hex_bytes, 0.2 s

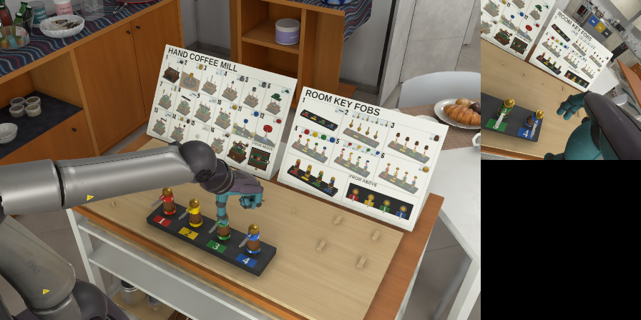R -17 725 755, 0 100 0, 72 0 70, 63, tips 15 8 124, 24 85 125, 6 85 125, -10 40 66, -21 39 60. Base. Camera 1783, -1 61 79, 100 1 0

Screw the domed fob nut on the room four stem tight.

done
